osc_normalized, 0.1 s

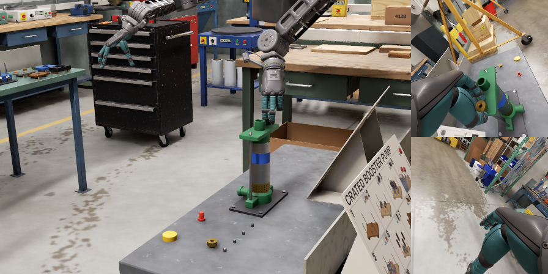R 612 -174 291, 0 0 -100, 100 0 0, 96, tips 15 -12 123, 21 106 124, 4 106 125, -13 107 122. L 248 588 238, 0 1 -100, -31 -95 -1, 22, tips 15 -28 124, 25 -64 127, 6 -65 125, -10 -43 56. Base. Camera 769 2034 663, -21 -93 -30, -97 23 -2

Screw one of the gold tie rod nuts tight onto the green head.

[0.000, 0.000, 0.000, 0.000, 0.000, 0.000, -1.00, 0.000, 0.000, 0.000, 0.000, 0.000, 0.000, 0.000, 0.000, 0.000, 0.000, 0.000, 0.000, 0.008, 0.005, 0.055, 0.000, 0.000, 0.000, 0.24, -0.001, 0.019, 0.000, 0.001, -0.052, -0.006, 0.000, -0.037, 0.000, 0.000, 0.013, 0.025, 0.000, 0.000, 0.000]
